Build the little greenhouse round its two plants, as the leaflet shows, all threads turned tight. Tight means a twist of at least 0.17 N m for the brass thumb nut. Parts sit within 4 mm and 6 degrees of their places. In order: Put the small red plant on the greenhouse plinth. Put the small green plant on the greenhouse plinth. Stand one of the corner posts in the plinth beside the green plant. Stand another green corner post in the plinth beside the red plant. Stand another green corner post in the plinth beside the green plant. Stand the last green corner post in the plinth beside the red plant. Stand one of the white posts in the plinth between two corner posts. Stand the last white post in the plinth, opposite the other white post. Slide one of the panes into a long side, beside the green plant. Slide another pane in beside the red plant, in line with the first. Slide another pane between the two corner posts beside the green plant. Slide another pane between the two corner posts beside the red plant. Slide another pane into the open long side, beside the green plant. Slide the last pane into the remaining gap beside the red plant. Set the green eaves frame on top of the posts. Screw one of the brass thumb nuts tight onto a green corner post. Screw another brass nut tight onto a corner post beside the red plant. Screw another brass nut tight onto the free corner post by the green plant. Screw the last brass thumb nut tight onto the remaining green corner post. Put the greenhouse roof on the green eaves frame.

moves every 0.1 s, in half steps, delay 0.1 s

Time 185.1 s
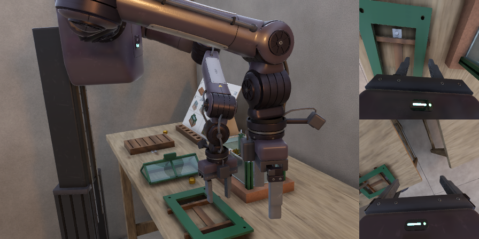C516 R540582396500600500501500400110e473484381 L526631484500600500593500538050e523520546

L496524502
hold
hold
L498498501500500500460
L498498501500500500460
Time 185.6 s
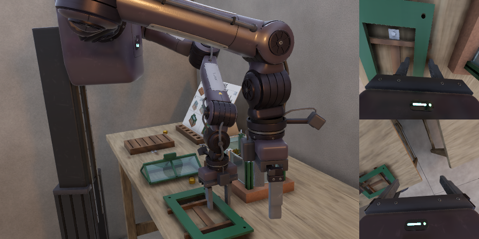C516 R540582396500600500501500400110e473484381 L526635484500600500593500538050e522522545

L498498501500500500460
L499498503
L497498504500500500460
L497498504500500500467
hold
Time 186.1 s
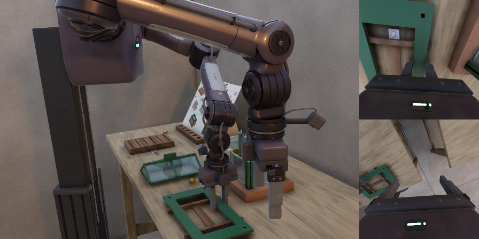C516 R540582396500600500501500400110e473484381 L526635484500600500593500538029e522522545

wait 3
L499474503
L502448508
L507420525
L518400547
L529398566498500501500e534434577
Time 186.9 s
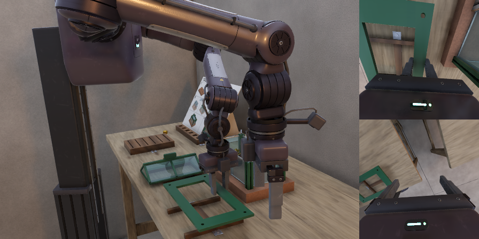C516 R540582396500600500501500400110e473484381 L527621488500600501593499537029e526517550

L537408582e526432583
L541418591
L546426593
L554438596
L562450595
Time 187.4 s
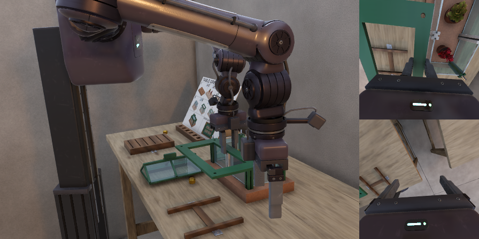C516 R540582396500600500501500400110e473484381 L541597514500600500593500537029e531497581

L570472597500500500500e485468567
L576494597e484482554
L577514594e486496540
L571528586e492506521
L554528567500500500500e497508508
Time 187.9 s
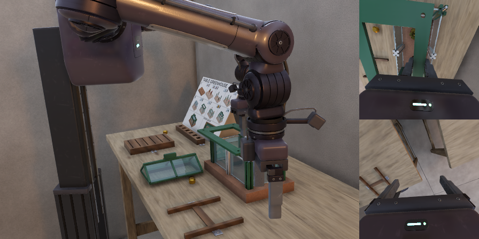C516 R540582396500600500501500400110e473485381 L562597539500600500593500537029e527493595

L535520546
L516510524
hold
hold
hold
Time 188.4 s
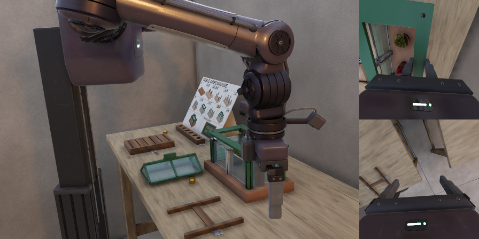C516 R540582396500600500501500400110e473485381 L567600545500600500593500537029e526494596

L498498501
L500502500498500501500
L499506498
L497506499
L496506502
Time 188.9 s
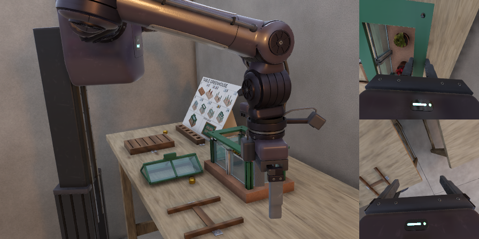C516 R540582396500600500501500400110e473485381 L568601545500600500593500537029e526495595

L496508502
L496508502
L497508504
L497508504
L496506502
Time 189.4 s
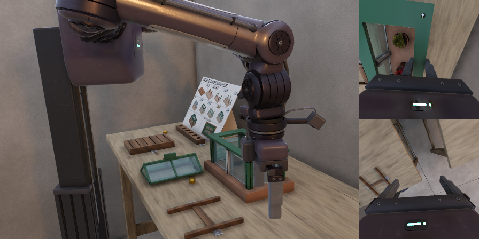C516 R540582396500600500501500400110e473485381 L567605545500600500593500537029e527497595

L498506501
L498508501
L496506502
L496502502
hold
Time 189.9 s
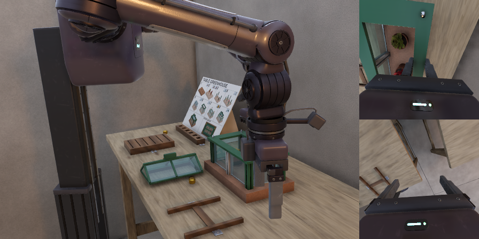C516 R540582396500600500501500400110e473485381 L567607545500600500593500537029e527498594

hold
L496500502498500501516
hold
hold
hold
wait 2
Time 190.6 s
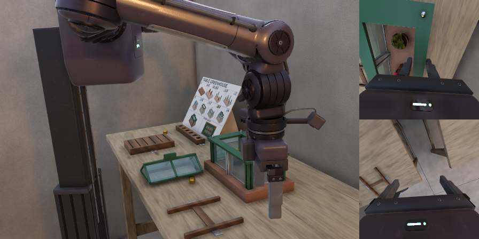C516 R540582396500600500501500400110e473485381 L567607545500600500593500537045e527498594

hold
hold
L497478504
L494458510500500500496
L482450537
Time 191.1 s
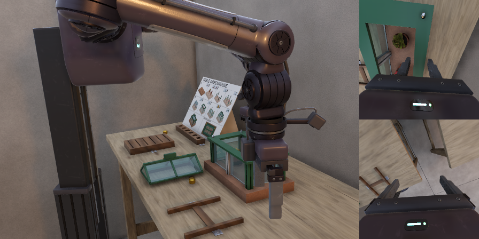C516 R540582396500600500501500400110e473485381 L567604545500600499593501537045e527497595

L467454566
Re507498501 L456466594e453470579
L447478609e440474584
L444488615500500500500e430486586
L442498616e422494579
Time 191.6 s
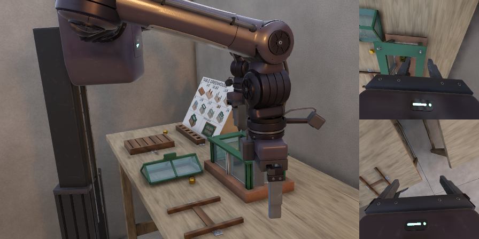C516 R540582396500600500501500400110e473485381 L555594571500600499593500537045e511489619

L441508614e419496567
L439516610
L434524604
L429528602
L425530599
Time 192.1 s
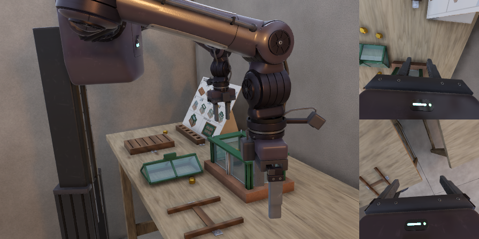C516 R540582396500600500501500400110e473485381 L538599601500600499593500537041e485490636

L425530599
L423530598502498499500
L423528596
L423528596500500500500
L423528596
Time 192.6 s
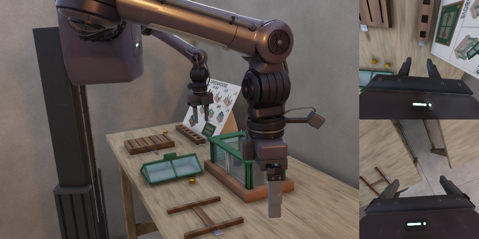C516 R540582396500600500501500400110e473485381 L517608628500600500593500537041e460492641

L422530597
L422530597
L422528597e471488500
L423528594e488484499
L423528594e503488501
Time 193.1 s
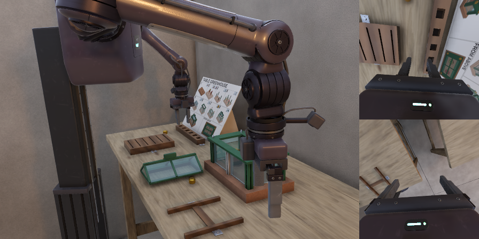C516 R540582397500600500501500400110e473485381 L498615653500600499593500537041e449490640

L423528596e516492501
L424528593e530498503
L428526587e539506504
L443522567e536514501
L461516543e527516501
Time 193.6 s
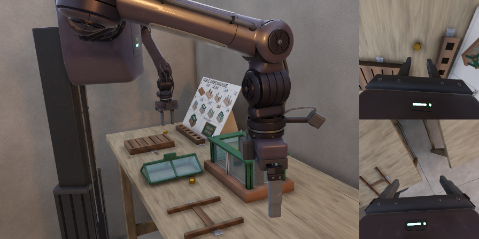C516 R540582397500600500501500400110e473485381 L476624680500600499593500537041e457491641

L481506520
L494500505
hold
hold
hold
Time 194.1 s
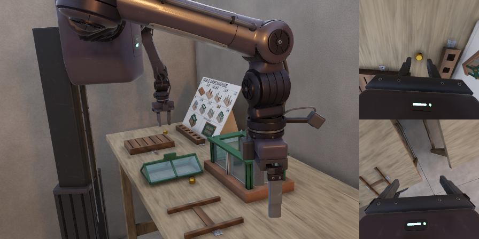C516 R540582397500600500501500400110e473485381 L474625683500600500593500537041e459492641

hold
L498498496
hold
L498498496
hold
hold
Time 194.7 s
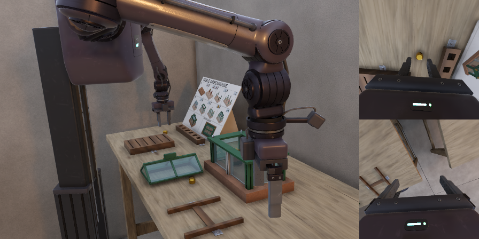C516 R540582397500600500501500400110e473485381 L474625682500600500593500537041e459492641

hold
L501518497501500497500
L501538497
L499544498
L500540500e523540492
L497524499
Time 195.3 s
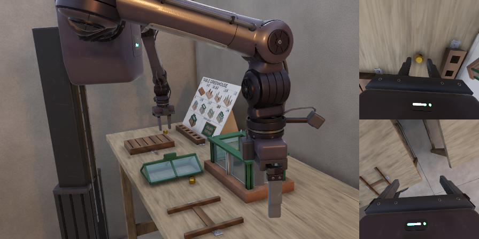C516 R540582397500600500501500400110e473485381 L474632682501600500593499537041e464497640

hold
hold
L499498498500500500460
L499498498500500500460
L499498498500500500460
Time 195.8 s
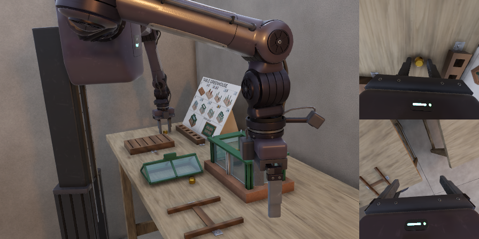C516 R540582397500600500501500400110e473485381 L474635682501600500593499537041e465501640

hold
L497498499500500500474
hold
hold
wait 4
L502480495
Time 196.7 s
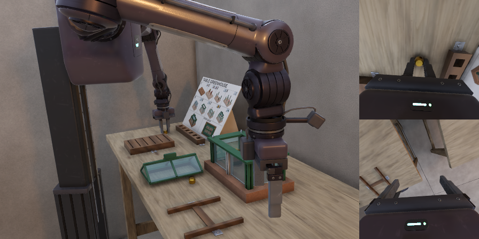C516 R540582397500600500501500400110e473485381 L474635682501600500593500537024e465501640

L509458487502496499500
L525442464502488499500
L541434437500482500500
L552434422498478501500
L557440415498476501500
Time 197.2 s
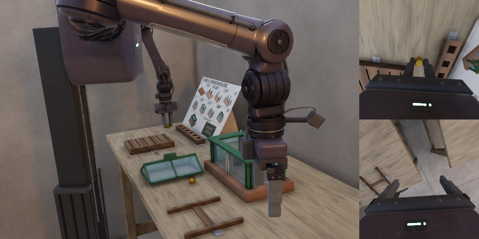C516 R540582397500600500501500400110e473485381 L482622672501600501588499547024e454486641

L560448412498474501500
L562452411498474501500
L562454411500472500500
L564456410500472500500
L561456409500472500500
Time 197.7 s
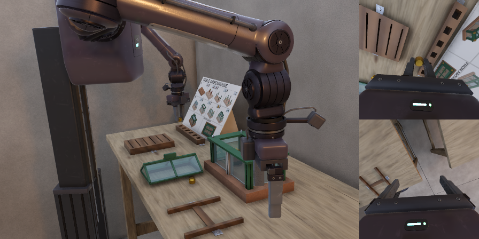C516 R540582397500600500501500400110e474485381 L497609650500600501575499566024e450482640

L560458407498470501500
L560460407498468501500
L562464407500466500500
L561470405500462500500
L563478404500458500500
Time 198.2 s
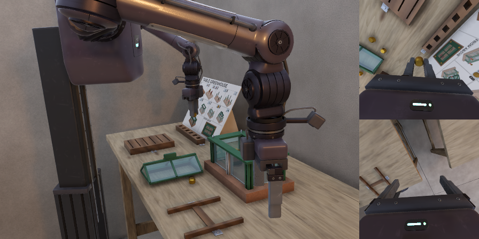C516 R540582396500600500501500400110e473485381 L515598624500600501553499585024e456486641

L568484404500458500500
L568490404498458501500
L568492406497460499500e596540475
L569494408499462498500e599532467
L572494409500462500500e604536453
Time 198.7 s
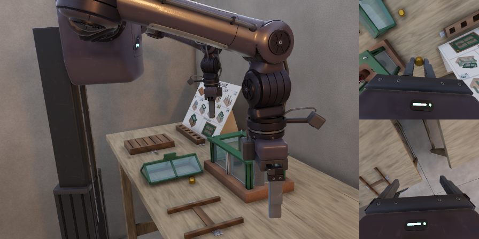C516 R540582396500600500501500400110e473485381 L536594595500600500513500599024e484499635

L568498406500462500500e601530446
L566504409500464500500e601510437
L563506417500468500500e591500435
L547514440499476498500e565506445
L526520466499486498500
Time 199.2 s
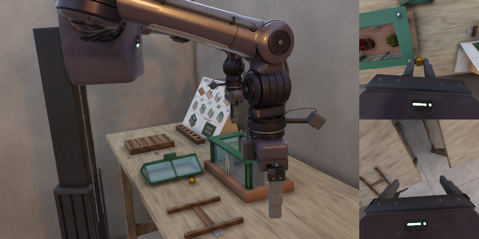C516 R540582396500600500501500400110e473485381 L555595571499600500480500598024e508503620

L507512488499494498500
hold
L497498504
hold
hold
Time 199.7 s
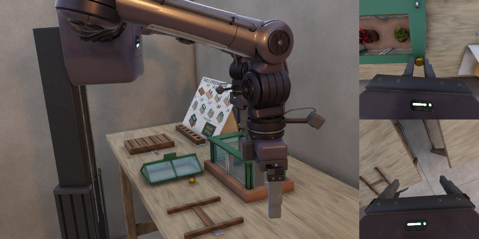C516 R540582396500600500501500400110e473485381 L557597568500600500475500597024e509504618

hold
hold
L497500504
hold
hold
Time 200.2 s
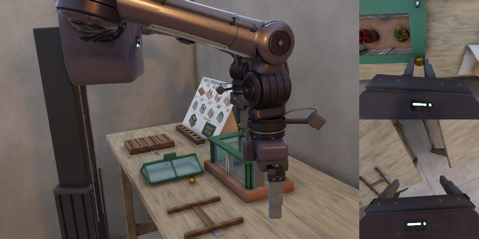C516 R540582396500600500501500400110e473485381 L558597568500600500475500597024e509504618

hold
hold
L499500503
L499504503
L498508501
L498510501
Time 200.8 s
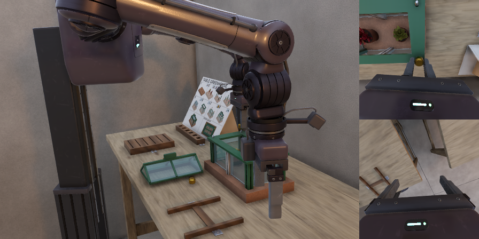C516 R540582396500600500501500400110e473485381 L558598568500600500475500597024e509505618

L497510504
L497510504
L496508502
hold
hold
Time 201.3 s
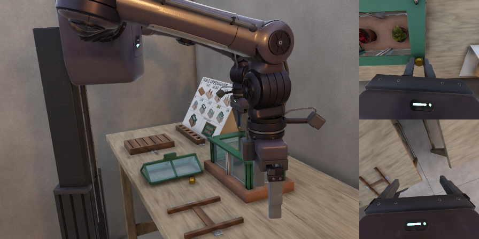C516 R540582396500600500501500400110e473485381 L558601568500600500475500597024e509506618

hold
L498502501500544500500
L498502501500590500500
L498502501500606500500
L498502501500608500500e512484492
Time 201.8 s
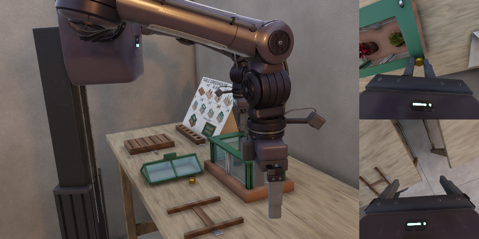C516 R540582396500600500501500400110e473485381 L558601568500600500518500598024e510504617

L496502502500610500500
L496502502500610500500
L498502501500608500500
L498502501500608500500e515482489
L498502501500608500500
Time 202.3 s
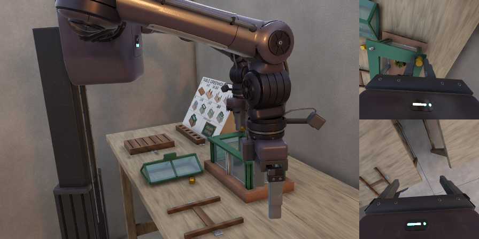C516 R540582396500600500501500400110e473485381 L558601568500600500594500534024e512499616

L499502503500608500500
L499502503500608500500
L499500503500608500500
L498500501499608498500e511482490
L498500501499608498500
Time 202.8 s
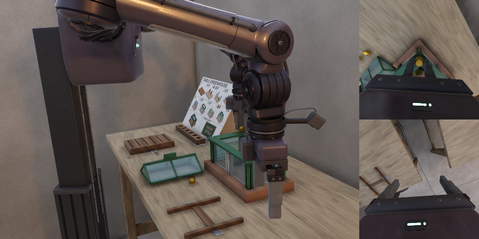C516 R540582396500600500501500400110e473485381 L558601568500600500584500445024e513496616

L498500501499608498500
L498500501499608498500e512478488
L498500501499608498500
L498500501499608498500
L498500501500606500500
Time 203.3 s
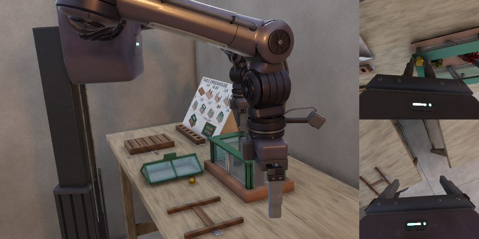C516 R540582396500600500501500400110e473484381 L558601568500600500485500401024e516489613

L498500501500606500500e507494492
L498500501500606500500
L496500502500608500500e504500498
L499500503500608500500
L499500503500608500500e504504498
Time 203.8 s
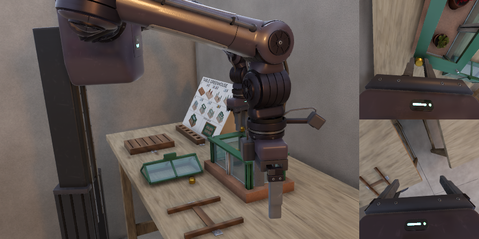C516 R540582396500600500501500400110e473485381 L558601568500600500412500453024e516488612

L499500503499606498500
L499500503499600498510
L498500501500562500500
L498500501500520500500
hold
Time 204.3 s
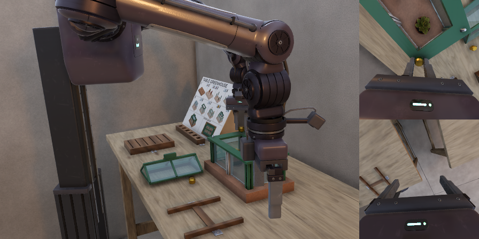C516 R540582396500600500501500400110e473485381 L558601568499600500408499539032e517486611

hold
hold
hold
hold
L496498502
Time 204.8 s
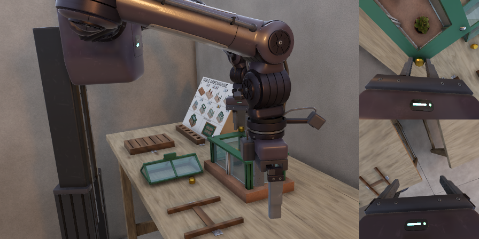C516 R540582396500600500501500400110e473485381 L558601568499600500408499539034e517486611

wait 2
L497500504500454500500
L497500504500408500500
L496500502499392498500
L498498501501392497500
L497498504502392499500
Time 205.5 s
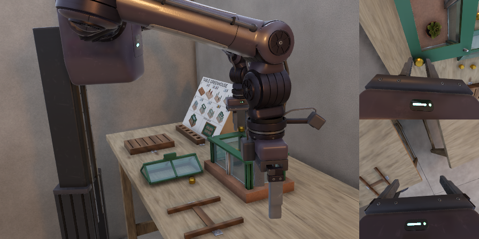C516 R540582396500600500501500400110e473485381 L558601568500600500403500474034e515491614

L499500503500392500500
L498500501500390500500e498516501
L496500502500390500500
L498498501500392500500
L496498502500392500500
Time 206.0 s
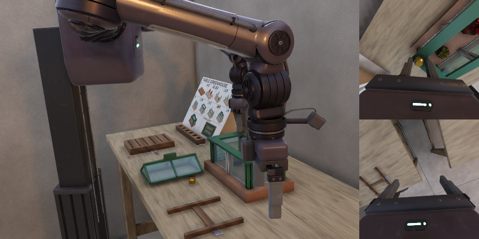C516 R540582396500600500501500400110e473485381 L558601568500600500474500403034e513496616

L496500502500392500500
L496500502500392500500e499514498
L498498501500392500500
L498498501500390500500
L499500503500390500500
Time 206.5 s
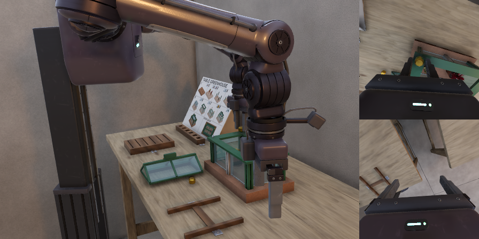C516 R540582396500600500501500400110e473485381 L557601568499600500571500429034e511501617

L499500503500392500500
L498500501500392500500e499512498
L496500502500392500500
L498498501500392500500
L496498502500390500500
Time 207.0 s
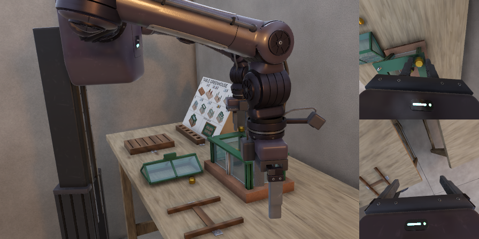C516 R540582396500600500501500400110e473485381 L558601568500600500597500526034e509505618

L496498502500390500500
L496500502500392500500e500510496
L498500501500392500500
L498498501500392500500
L498500501500392500500e505500496
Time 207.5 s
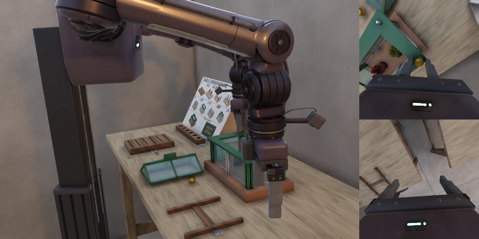C516 R540582396500600500501500400110e473485381 L558601568500600500526500597034e508509618

L498500501500398500486
L498498501500438500500
L496500502500480500500
hold
hold
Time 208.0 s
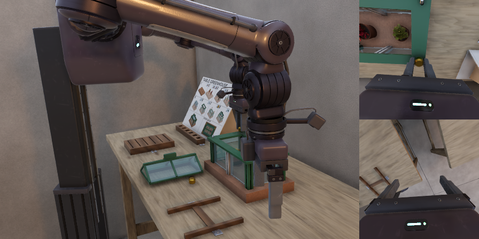C516 R540582396500600500501500400110e473485381 L557601568500600500467500595024e508509618

hold
L499498503500548500500
L499498503500598500500e508484498
L498498501500614500500
L496498502500614500500
L496498502500616500500e511482495
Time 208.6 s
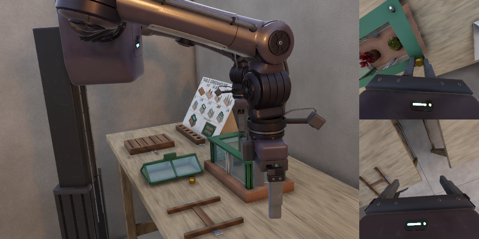C516 R540582396500600500501500400110e473485381 L558601568500600500536500593024e509506618

L498498501500616500500
L498498501500616500500
L498498501500616500500
L496498502500616500500e512480492
L496498502500614500500
